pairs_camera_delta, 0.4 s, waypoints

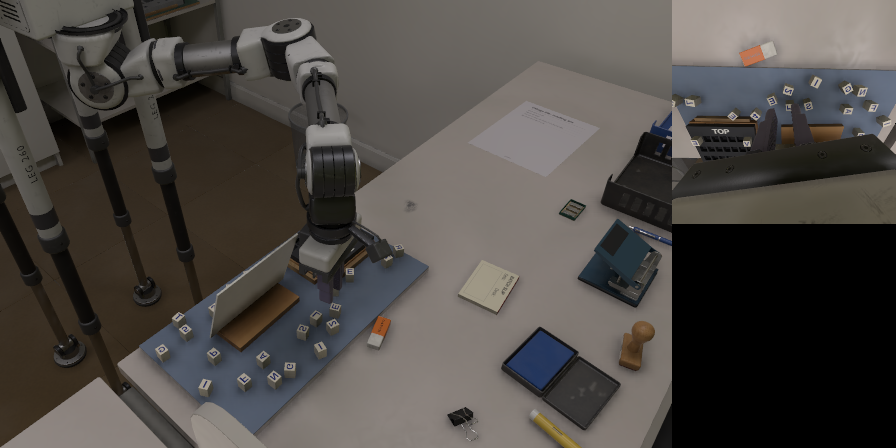R -8 101 864, -1 76 65, -45 58 -68, 21. Camera 1494, 1 -76 -65

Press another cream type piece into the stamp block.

position x=-13 y=+47 z=-25 rotation rx=+0.3 ry=-31.6 rz=-27.4
